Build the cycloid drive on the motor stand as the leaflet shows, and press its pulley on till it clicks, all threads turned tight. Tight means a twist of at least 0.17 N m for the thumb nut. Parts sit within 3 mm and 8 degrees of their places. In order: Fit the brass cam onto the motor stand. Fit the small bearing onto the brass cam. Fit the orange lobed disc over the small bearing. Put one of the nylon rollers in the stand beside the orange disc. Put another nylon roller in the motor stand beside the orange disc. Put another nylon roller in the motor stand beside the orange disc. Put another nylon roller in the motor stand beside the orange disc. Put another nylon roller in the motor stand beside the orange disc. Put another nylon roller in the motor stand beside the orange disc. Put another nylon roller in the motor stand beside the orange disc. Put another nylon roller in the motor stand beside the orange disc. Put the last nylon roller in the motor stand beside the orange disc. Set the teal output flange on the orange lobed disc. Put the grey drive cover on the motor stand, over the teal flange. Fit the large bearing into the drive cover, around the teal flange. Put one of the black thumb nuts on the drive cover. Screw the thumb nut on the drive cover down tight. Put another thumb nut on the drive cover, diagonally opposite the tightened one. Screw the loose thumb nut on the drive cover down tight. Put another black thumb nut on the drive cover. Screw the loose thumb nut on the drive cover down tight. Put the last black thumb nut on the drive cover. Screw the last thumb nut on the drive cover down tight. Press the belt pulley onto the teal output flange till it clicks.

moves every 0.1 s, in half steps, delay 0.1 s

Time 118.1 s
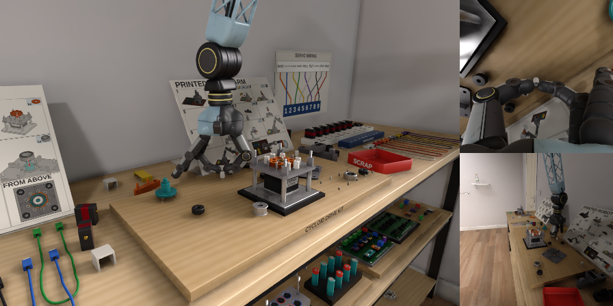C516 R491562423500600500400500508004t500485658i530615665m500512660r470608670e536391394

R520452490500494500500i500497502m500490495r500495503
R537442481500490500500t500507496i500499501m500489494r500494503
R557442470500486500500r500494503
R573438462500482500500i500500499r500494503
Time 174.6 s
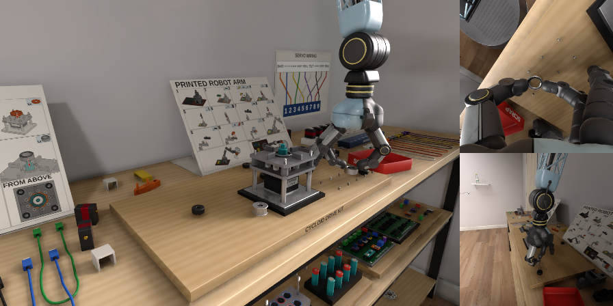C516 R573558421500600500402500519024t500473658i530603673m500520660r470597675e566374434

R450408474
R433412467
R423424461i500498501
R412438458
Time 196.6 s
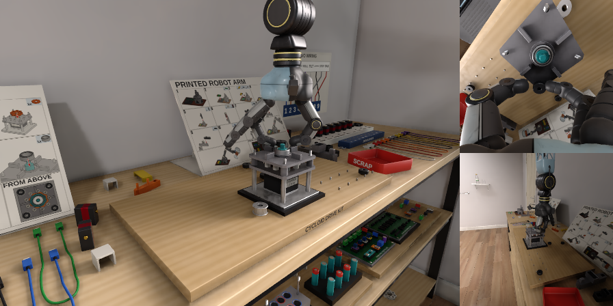C516 R528541410499600500400499507030t500475658i530625657m500527661r470625657e548359398

R462502518m500493498
R462500484m500496499
R489500458m500499500
R519498459
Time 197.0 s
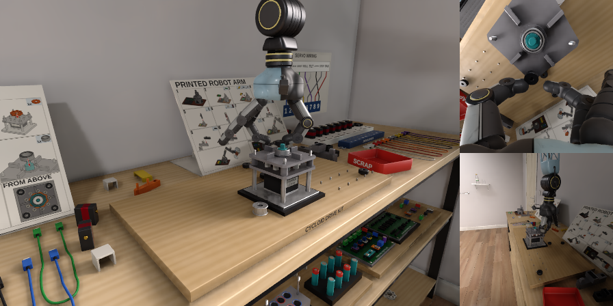C516 R524541415500600500400500508027t500473659i530625657m500522660r470625657e548360399

R533500481t500505498m500501500
R533500516
R521500541t500501499
R492500540m500495499
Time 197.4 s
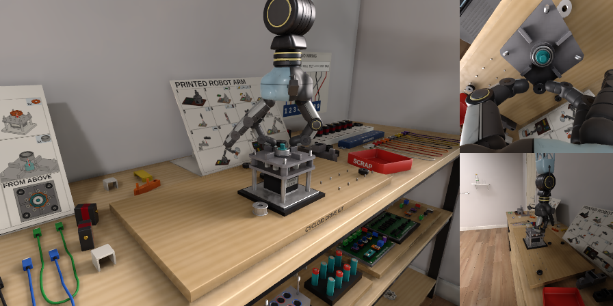C516 R528541410499600500400499507029t500475658i530625657m500527661r470625657e548359398

R462502518m500493498
R461500482m500496499
R488500459m500499500
R518500461t500502500m500501500
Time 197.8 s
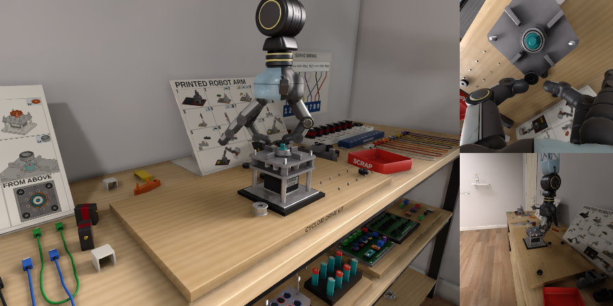C516 R524541415500600500400500508026t500473658i530625657m500522660r470625657e548360399

R531500482t500505499
R533500516
R525500539t500501500m500499500
R519500535m500495499
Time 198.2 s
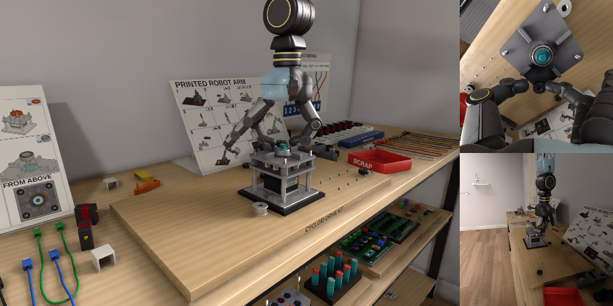C516 R528541410499600500400499507029t500475658i530625657m500527661r470625657e548359399

R511502517m500493498
R505500502
Rm500495498
Rm500495499
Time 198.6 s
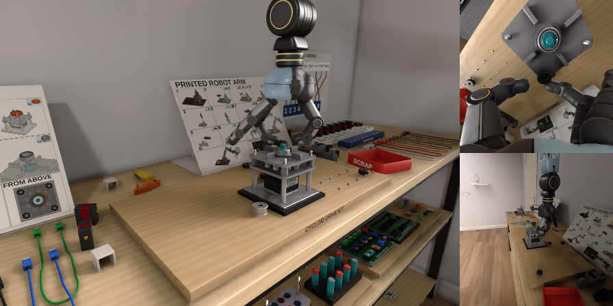C516 R531541415500600500400500508027t500475658i530625657m500525661r470625657e550359402

R488500499m500494498
R461500502
R454500490
R474498468m500501500
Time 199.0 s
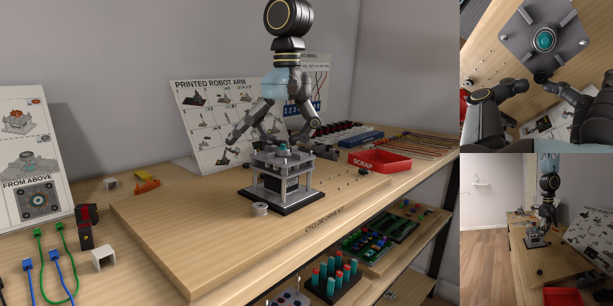C516 R528541415500600500400500508022t500475658i530625657m500520659r470625657e549360401

R506498459m500503501
R525498466t500504498
R533500499
R530500532
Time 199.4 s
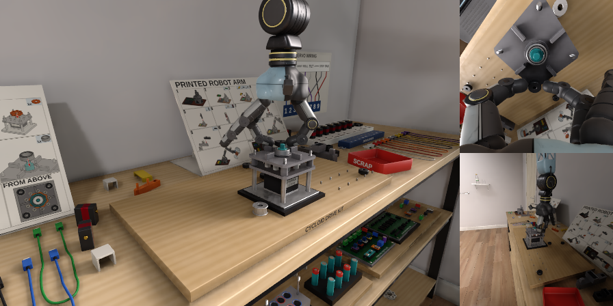C516 R527541409500600500400500508025t500473659i530625657m500522660r470625657e548359397

R507500544
R474502532
R459502499m500495498
R473500466t500500501m500499499
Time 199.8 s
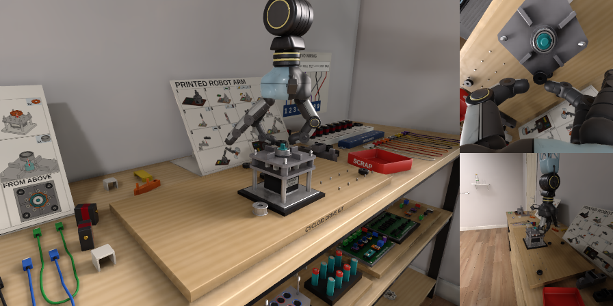C516 R528541415500600500400500508026t500475657i530625657m500524660r470625657e549360401

R505498457
R525500466t500503499m500501500
R533500499t500504499
R530500532t500502499m500500501
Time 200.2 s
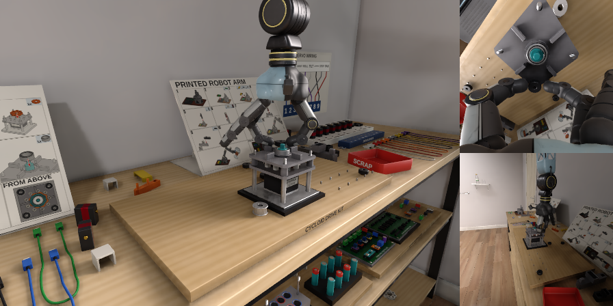C516 R527541409500600500400500508026t500473659i530625657m500523659r470625657e548359397

R507500544t500501500
R474502532m500494499
R459502499m500494499
R473498466m500498499
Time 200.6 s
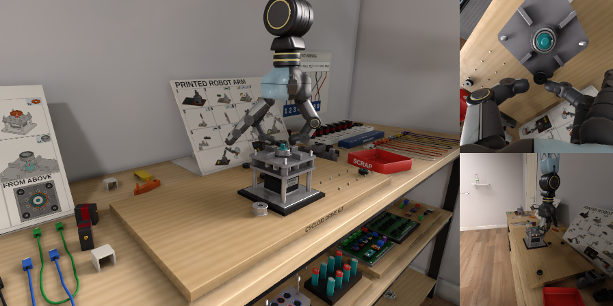C516 R528541415500600500400500508026t500475658i530625657m500524661r470625657e549360401

R506498459m500500499
R525498466m500501500
R533500499t500504498
R528500533
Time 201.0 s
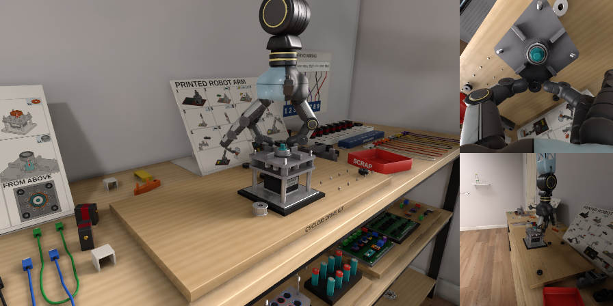C516 R527541410500600500400500508026t500474659i530625657m500522660r470625657e548359398

R507500544t500500499
R473502530m500494498
R458502497m500495498
R473500466m500499499
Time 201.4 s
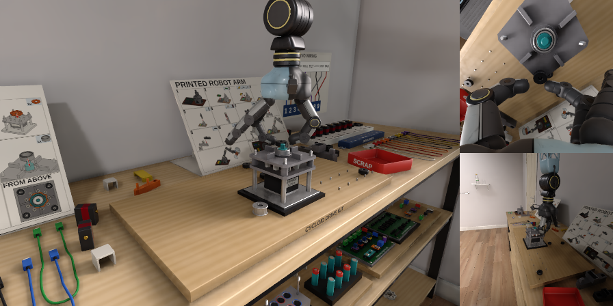C516 R528541415500600500400500508026t500475657i530625657m500524660r470625657e549360401

R506498459t500501500
R526498468m500501501
R534500500t500505500
R530500532t500502500
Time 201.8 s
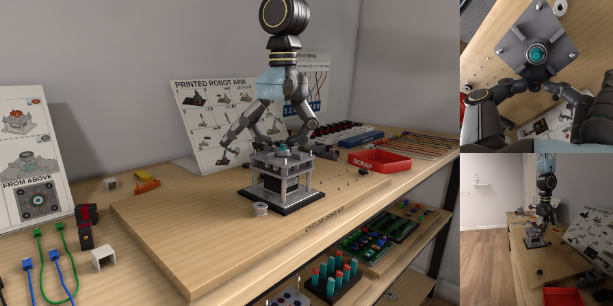C516 R527541410500600500400500508026t500473658i530625657m500523660r470625657e548359398

R506502542m500497499
R473502530m500494498
R459500499m500494498
R473498466m500499500
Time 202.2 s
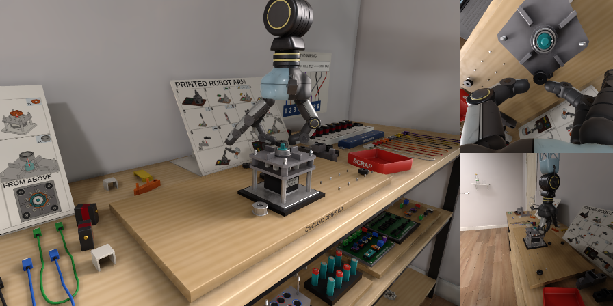C516 R528541415500600500400500508026t500475658i530625657m500524660r470625657e549360401

R506498459
R525500466m500501500
R533502499
R530500532
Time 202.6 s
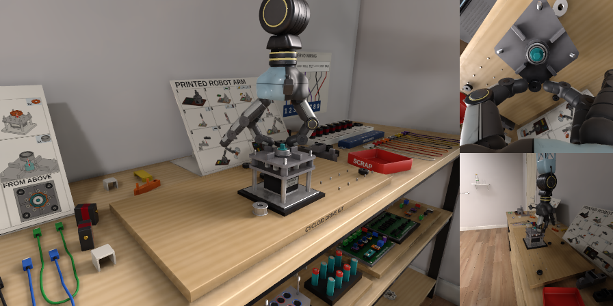C516 R527541410500600500400500508026t500474658i530625657m500523660r470625657e548359398

R507500544
R473502530m500494499
R459502499m500494499e482510473
R472498467m500498500e480500458
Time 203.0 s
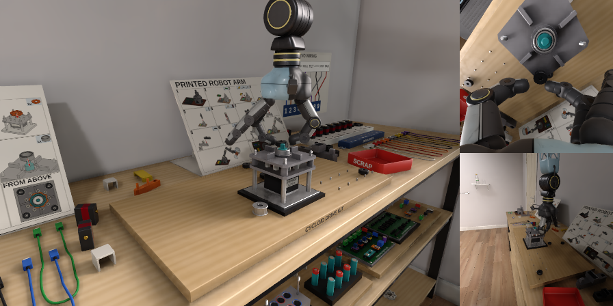C516 R528541415500600500400500508026t500475658i530625657m500524660r470625657e549360402

R504498460e489494470
R525500466m500501500e501492493
R533500499t500504498
R530500532t500502499
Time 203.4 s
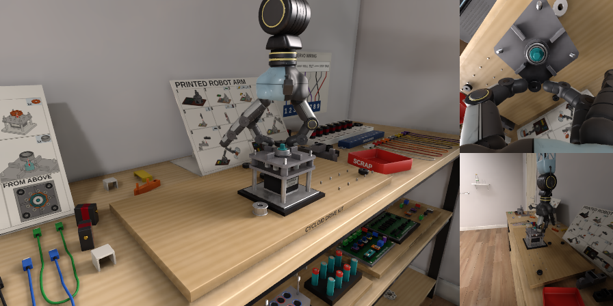C516 R527541410500600500400500508026t500474659i530625657m500522660r470625657e547359397

R509500543
R474502532t500499500m500494498
R457500500t500499500
R472498467
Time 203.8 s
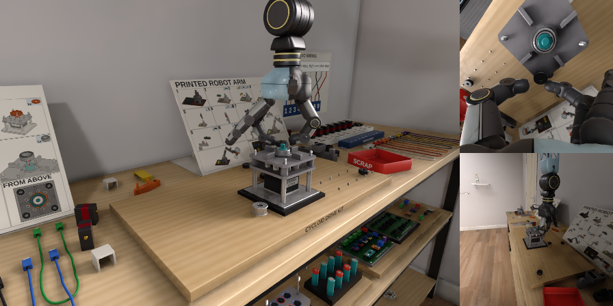C516 R528541415500600500400500508026t500475658i530625657m500524660r470625657e549360401

R506498459t500501500m500500501
R527500466m500501500
R535502498t500505499
R530500532t500502500
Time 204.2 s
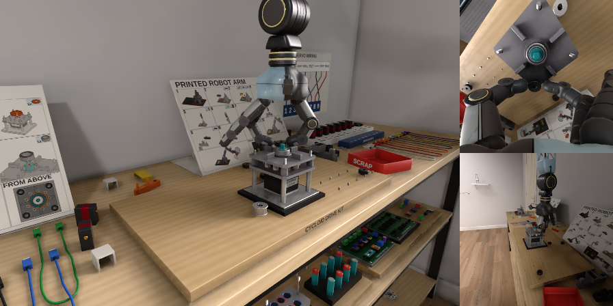C516 R527541410500600500400500508026t500473658i530625657m500523660r470625657e547359397

R507500544
R474500532m500494499
R458500497m500494499
R472500467m500498500
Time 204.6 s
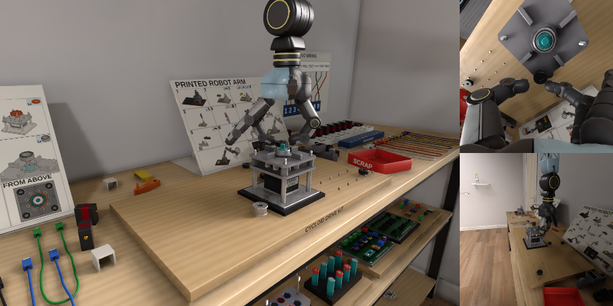C516 R528541415500600500400500508026t500475658i530625657m500524660r470625657e549360401

R506500459
R525500466t500503499m500501500
R533500499t500504498
R530500532t500502499
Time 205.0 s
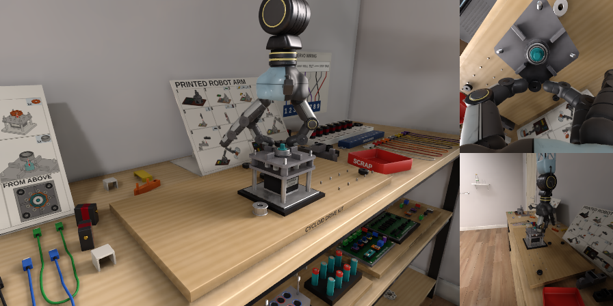C516 R527541410500600500400500508026t500474659i530625657m500522660r470625657e547359397

R508500541
R473502530t500499500m500494498
R457500500t500499500m500494498
R472500467m500498499
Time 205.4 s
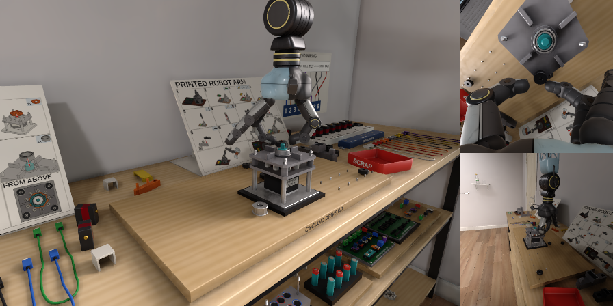C516 R528541415500600500400500508026t500475658i530625657m500524660r470625657e549360401

R506498459t500501500
R528500467m500501500
R534500500t500505499
R530500532t500502500
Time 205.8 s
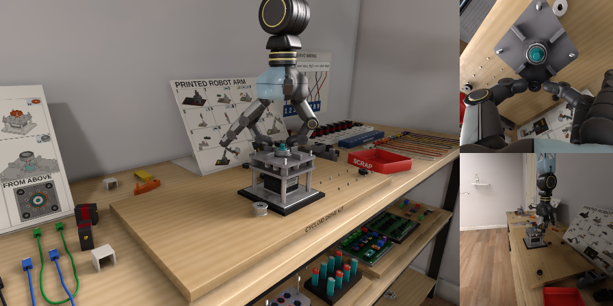C516 R527541410500600500400500508026t500473658i530625657m500522660r470625657e548359397

R523500540
R514502527m500494499
Rm500493499
Rm500494499
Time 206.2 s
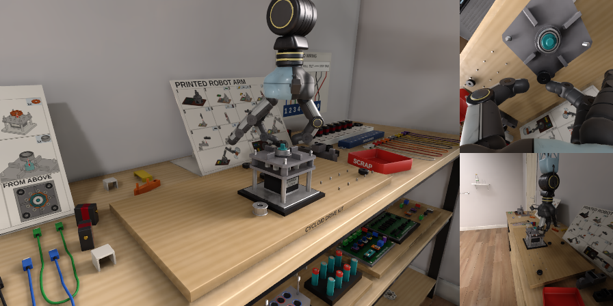C516 R531541415500600500400500508028t500475658i530625657m500526661r470625657e550359402

R504500498m500495499
R500500500
R476500501m500495498
R454500499m500495498
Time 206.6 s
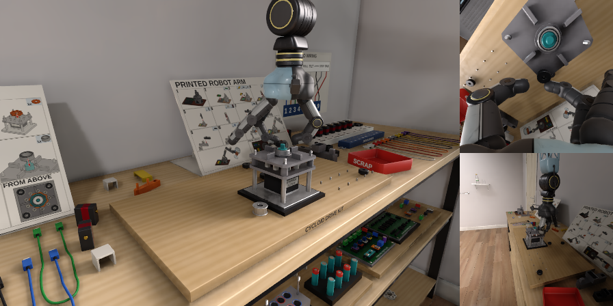C516 R530541415500600500400500508026t500475658i530625657m500524661r470625657e550359402

R460500480m500498499
R489500461m500502501
R509500461t500502499m500503501
R512500480
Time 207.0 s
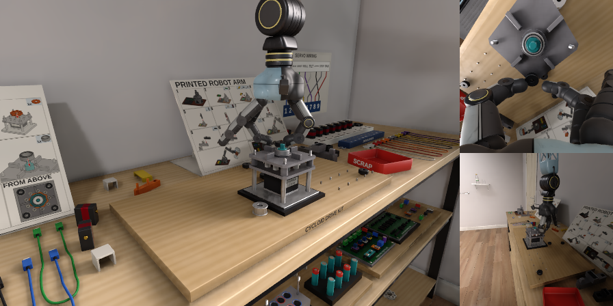C516 R525541412500600499400500508025t500472659i530625657m500520659r470625657e548360398

R511500503t500504498
R508500516t500502499
R505500513
Rt500499500
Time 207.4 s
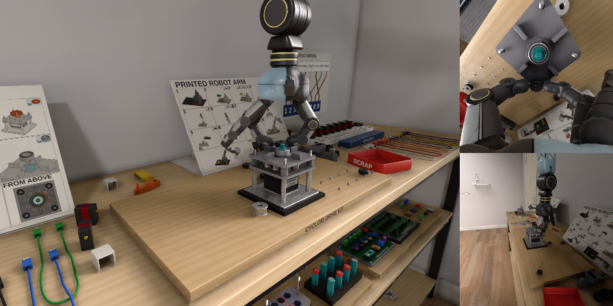C516 R527541411500600500400500508024t500475658i530625657m500523660r470625657e548359398

hold
hold
hold
R500492500
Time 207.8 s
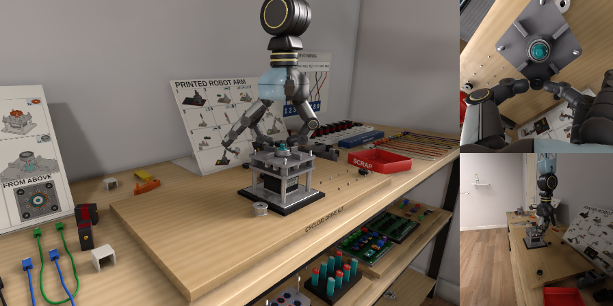C516 R527541411500600500400500508025t500475658i530625657m500523660r470625657e548359399

R500488500
R500488500
hold
hold
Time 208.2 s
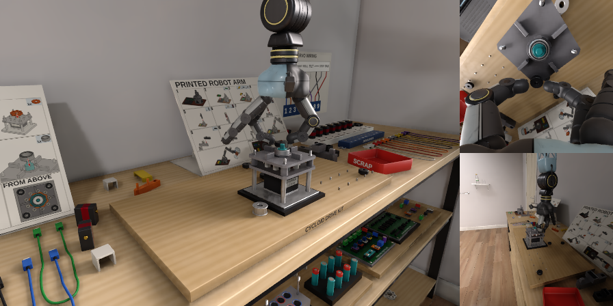C516 R527540411500600500400500508025t500474658i530625657m500523660r470625657e549358398

hold
hold
Rt500502500m500498500
Rt500505500m500495500
R500502500m500495500
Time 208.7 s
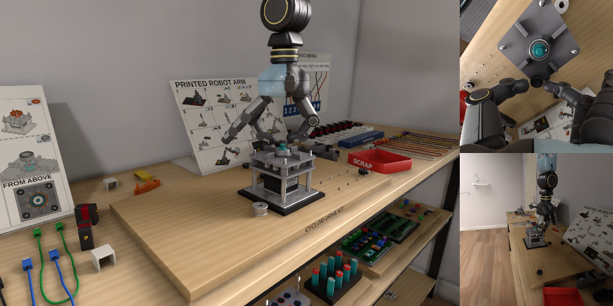C516 R527540412500600500400500508024t500475658i530625657m500522660r470625657e549358398

Rt500504500m500495500
Rt500503500m500499500
Rt500498500
Rt500505497i500496503m500489494r500497503
Rt500511493i500493506m500478487r500493506
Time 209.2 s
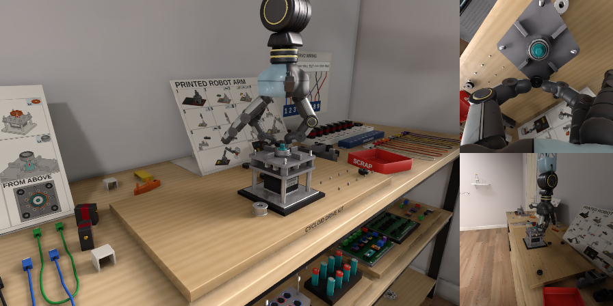C516 R527540412500600500400500508017t500479658i530625657m500519660r470625657e549358398

Rt500517490i500493506m500471481r500493506
Ri500492506r500492506
Rt500518490i500492506m500470481r500492506
Ri500492506r500492506
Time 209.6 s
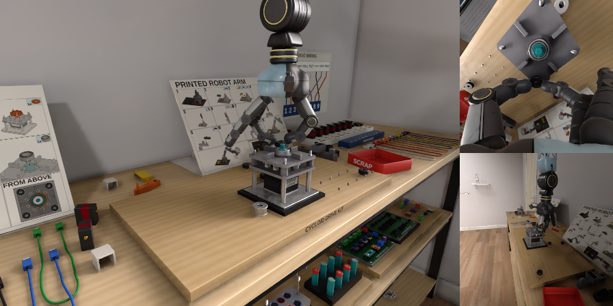C516 R527540412500600500400500508017t500479658i530616664m500519660r470616664e548358398

Ri500492505r500492505
Ri500492505m500470480r500492505
Ri500492505r500492505
Ri500492505r500492505
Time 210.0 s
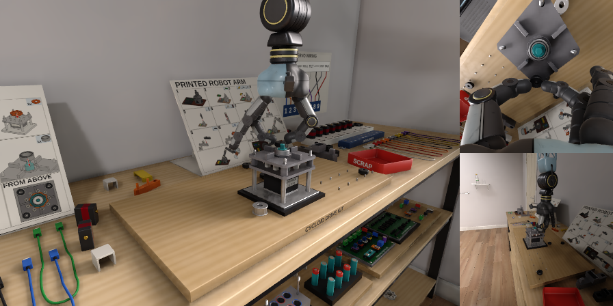C516 R527540412500600500400500508016t500479658i530606670m500519661r470606671e549358398

R501502502500510500500i500492504r500494503
R501502502500530500500
R501502502500544500500
R501502502500550500500i500497501r500497501
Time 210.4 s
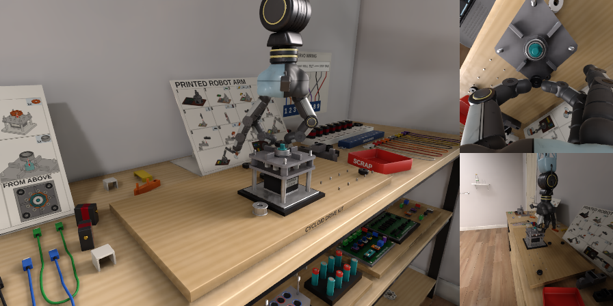C516 R527540411500600500402500520016t500479658i530597675m500519661r470599675e548358398

R501502502500550500500
R501502502502550499500r500496501
R501502502503550501500
R501502502501550502500
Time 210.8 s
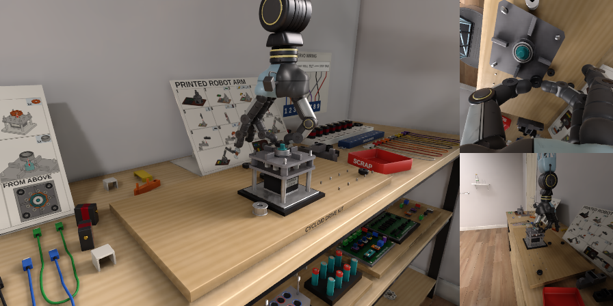C516 R527540411500600500415500552016t500479658i530595676m500519661r470595676e547358395

R501502502500550500500
R502502504500550500500
R501502502502550499500
R502502504502550499500
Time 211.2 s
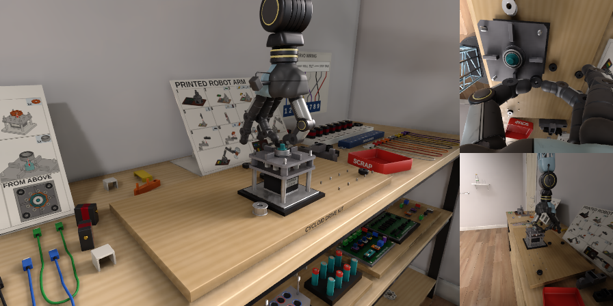C516 R527540411500600500438500578016t500479658i530595676m500519661r470594676e546358393

R502502504500540500500e491506482
R502502504501522502500
hold
hold
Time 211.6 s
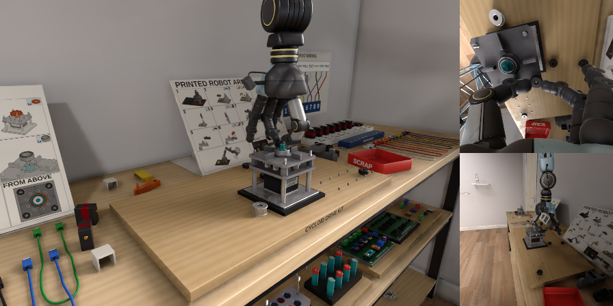C516 R527540411500600499457500590016t500479658i530595676m500519661r470594676e545358390

R500502504502520499500
R500502504502536499500
R502502504502530499500
R500502504500514500500
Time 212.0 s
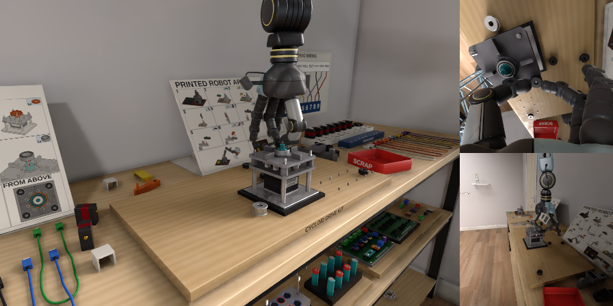C516 R527540411500600500470500596016t500479658i530595676m500519661r470594676e544359388

hold
hold
R502502504503520501500
R502502504503536501500
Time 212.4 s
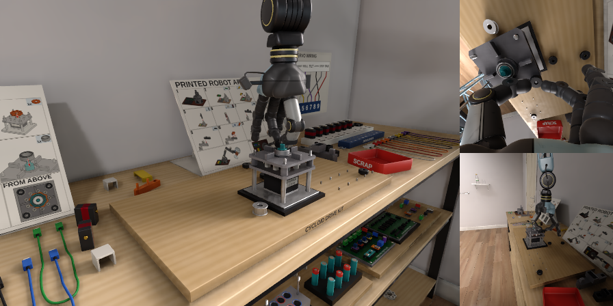C516 R527540411500600499474501596016t500479658i530595676m500518661r470594676e544359387

R501502506503530501500
R501502506500514500500
hold
hold
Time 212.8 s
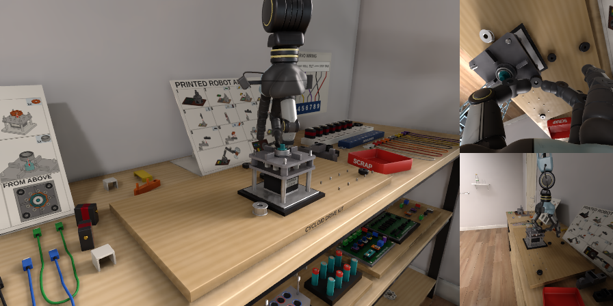C516 R527540411500600499489501599016t500479658i530595676m500518661r470594676e543359386

Rt500514492m500477486
Rt500505497m500491496
Rt500499500m500500501
Rm500501500
Rt500499500m500502500
R501500502t500499500m500503500
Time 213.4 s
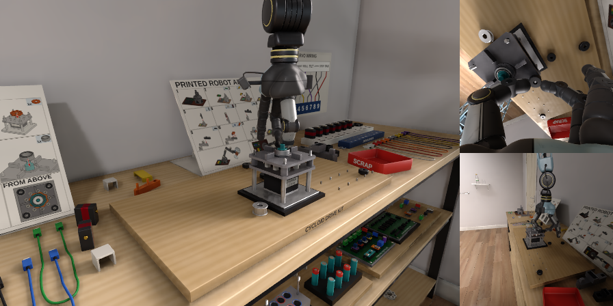C516 R527540412500600499490501599018t500477658i530595676m500518661r470594676e543359386

Rt500497500i500502499m500504500r500502499
Rt500496500m500505500
Ri500504498r500504499
Rt500499500i500514492m500502500r500513493
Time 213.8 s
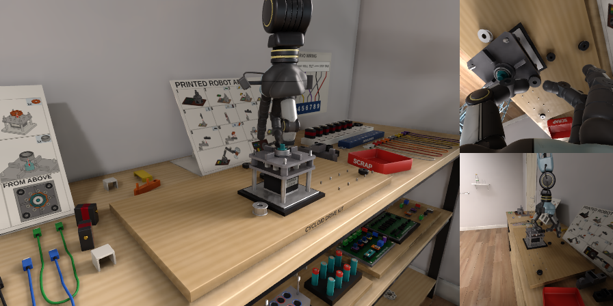C516 R527540412500600500490500600025t500474658i530596675m500523661r470596675e543359386

Ri500520488r500517491
Rt500501500i500520488r500516490
Ri500515490m500499499r500514490
Ri500508493r500512491
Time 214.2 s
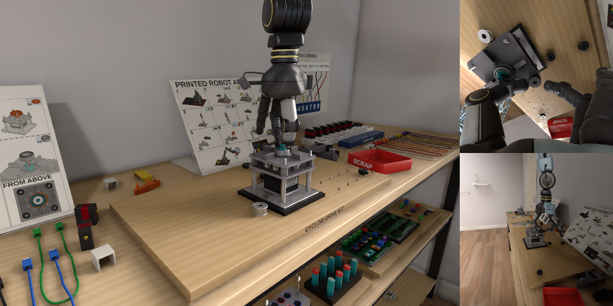C516 R527540412500600500490500600027t500474658i530618663m500524661r470613666e543359386

Ri500504496r500509493
Ri500503497
R500494500t500498500m500503500
R500486500r500501499
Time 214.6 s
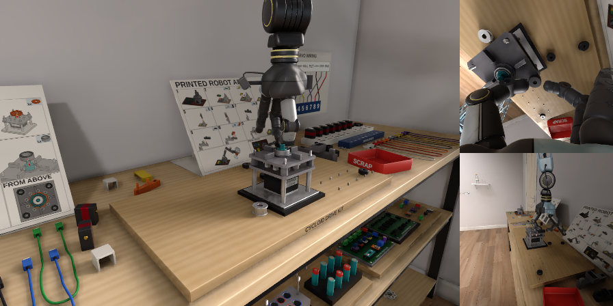C516 R527540412500600500490500600026t500474658i530620661m500523660r470624658e543359386

R498478501500496500500m500502500
R499476503500488500500i500505496
R498480505500474500500
R495490507500458500500i500503497
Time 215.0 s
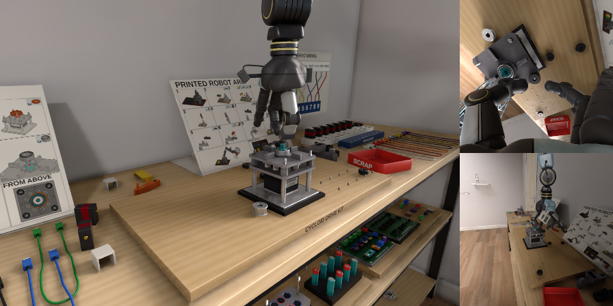C516 R527535412500600500485500599030t500473658i530623658m500525660r470624657e544356385

R490498512500442500500
R487500514500428500500
R486500516500418500500
R486500516500416500500
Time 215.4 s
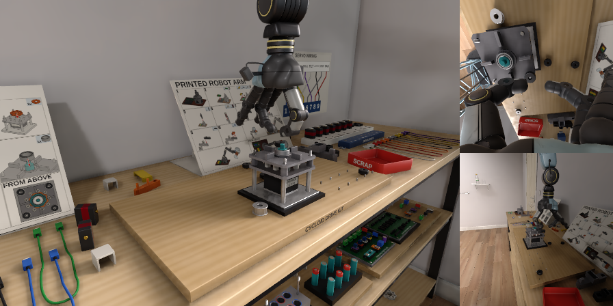C516 R524535414500600500444500583030t500472658i530625657m500525660r470625657e546355388

R486502516498416501500
R485506515496416502500
R486514516496416502500
R487522518492416502500
